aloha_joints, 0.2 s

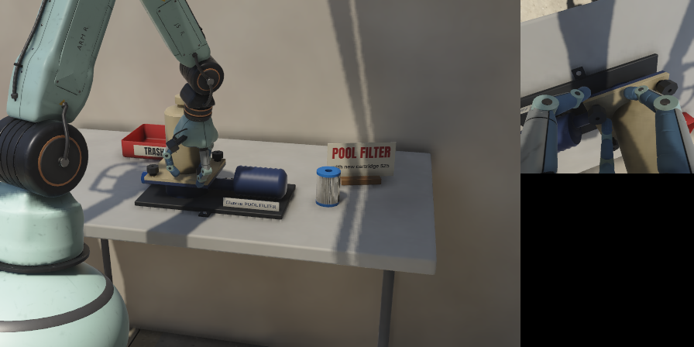R joints 10 13 124 31 31 -95, 392 -14 849, 13 22 -97, 51 82 25, 59, tips 0 -36 147, 31 18 146, -35 20 148. Torso joints 192. Base. Camera -736 -735 1389, 83 41 -38, 44 -90 -1
[0.179, 0.234, 2.159, 0.547, 0.540, -1.655, 0.41, 0.000, -0.036, 0.147, 0.031, 0.018, 0.146, -0.035, 0.020, 0.148, 0.192, 0.000, 0.000, 0.000]

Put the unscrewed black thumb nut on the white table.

[0.164, 0.245, 2.117, 0.421, 0.558, -1.499, 0.40, 0.000, -0.036, 0.147, 0.031, 0.018, 0.146, -0.032, 0.019, 0.147, 0.192, 0.000, 0.000, 0.000]
